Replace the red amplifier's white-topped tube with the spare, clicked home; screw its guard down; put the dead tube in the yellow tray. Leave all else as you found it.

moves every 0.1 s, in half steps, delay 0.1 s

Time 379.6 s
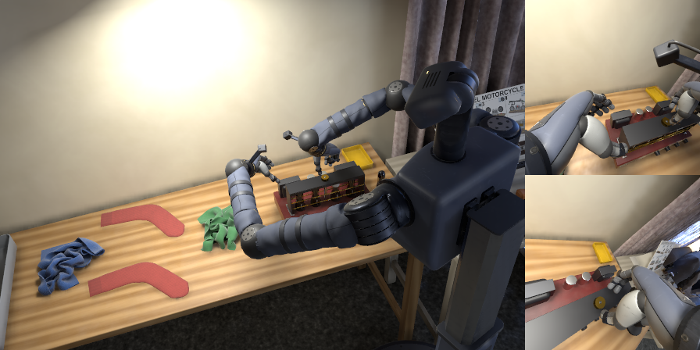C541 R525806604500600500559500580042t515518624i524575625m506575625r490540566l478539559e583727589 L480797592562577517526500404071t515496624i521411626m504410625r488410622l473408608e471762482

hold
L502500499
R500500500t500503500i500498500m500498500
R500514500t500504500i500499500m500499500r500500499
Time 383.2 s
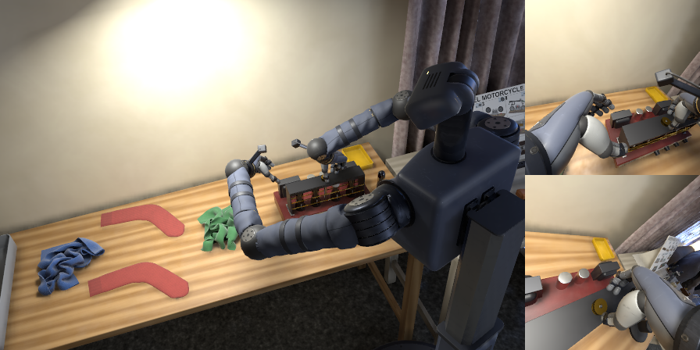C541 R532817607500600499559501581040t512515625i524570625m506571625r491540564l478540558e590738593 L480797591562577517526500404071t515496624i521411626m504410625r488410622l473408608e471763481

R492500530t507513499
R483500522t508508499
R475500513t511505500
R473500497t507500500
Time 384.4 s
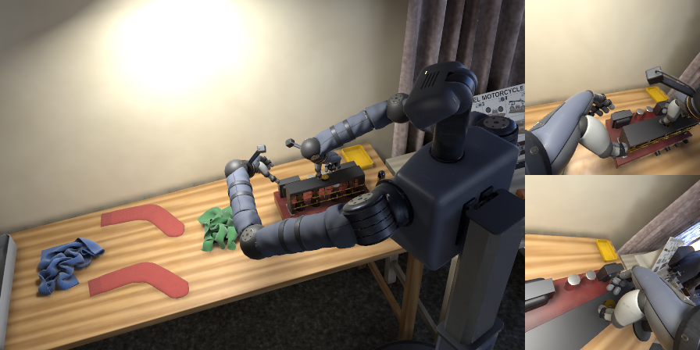C541 R526817607500600500559500581035t522521624i524570625m506571625r491540565l478540559e586739590 L479797592562577517526500404071t515496624i521411626m504410625r488410622l473408608e471763481

Rt492501500
Rt496503500
R501500502t498505500
R504500500t500507500
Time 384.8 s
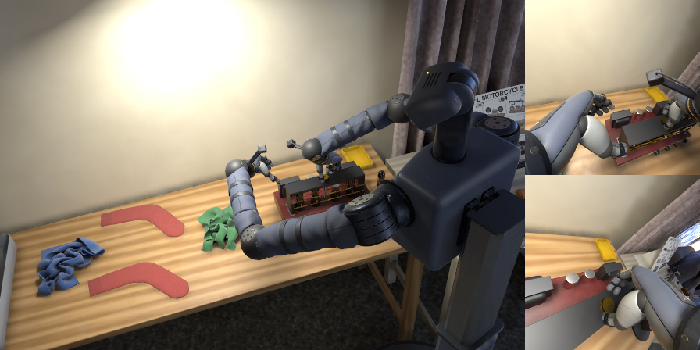C541 R527817607500600500559500581039t511516625i524570625m506571625r491540565l478540559e586739590 L480797591562577517526500404071t515496624i521411626m504410625r488410622l473408608e471763481

R515500498t501508500
R523500500t501509499
R524500509t502509499
R522500517t503509499
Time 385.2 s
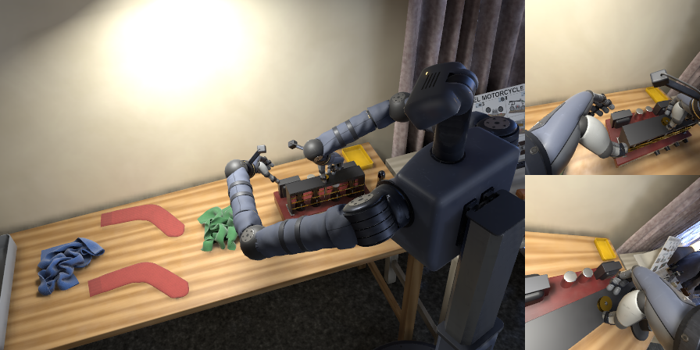C541 R529817606500600500559500581037t511518625i524570625m506571625r491540565l478540559e588739591 L479797591562577517526500404071t515496624i521411626m504410625r488410622l473408608e471763481

R514500524t504510498
R506500529t506511498
R497498530t508510499
R487498522t508505500
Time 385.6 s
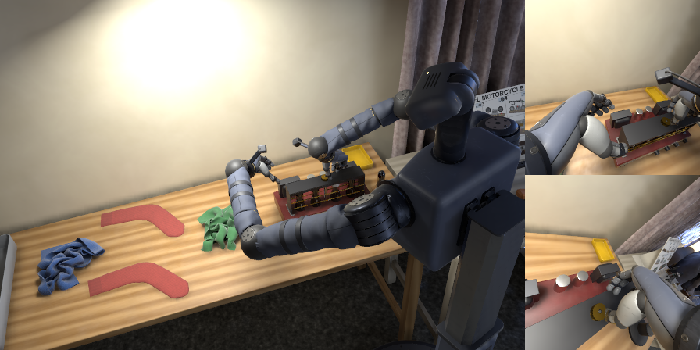C541 R532818609500600499559500581031t510525623i524570625m506571625r491540565l478540559e591738593 L480797591562577517526500404071t515496624i521411626m504410625r488410622l473408608e471763482

R478498513t508502500
R475500501t503497501
R477500493t501494501
R482500485t500492501
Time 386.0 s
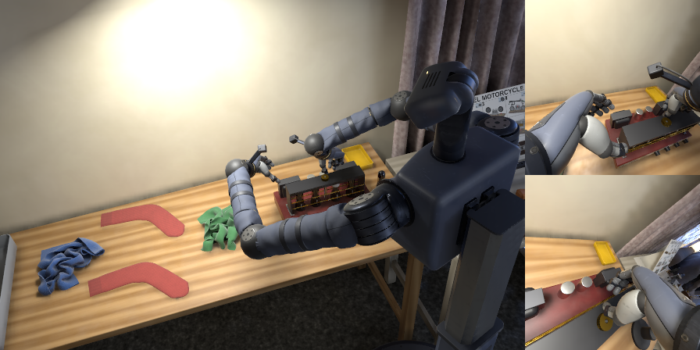C541 R529817613500600499559500581024t518531623i524570625m506571625r491540565l478540559e588739591 L480797592562577517526500404071t515496624i521411626m504410625r488410622l473408608e471763482

R487502478t499490502
R494502474t497489502
R503502470t494487502
R513502474t492488501
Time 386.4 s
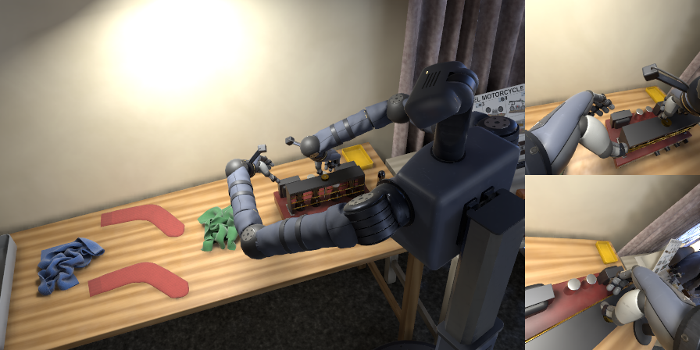C541 R526817610500600500559500581027t522529624i524570625m506571625r491540565l478540559e585739589 L480797592562577517526500404071t515496624i521411626m504410625r488410622l473408608e471763482

R522502482t489492500
R529500494t490498500
R527500507t494502500
R519500517t497504500
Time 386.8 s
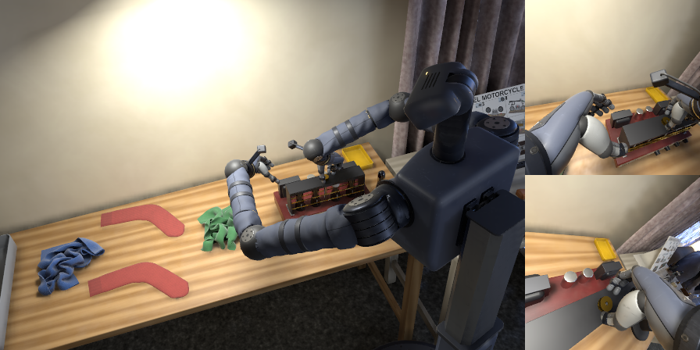C541 R529817606500600500559500581040t513515625i524570625m506571625r491540565l478540559e588739591 L479797591562577517526500404071t515496624i521411626m504410625r488410622l473408608e471763481

R510500522t500506500
R504500523t503508499
R495498524t506509499
R488498523t509510500
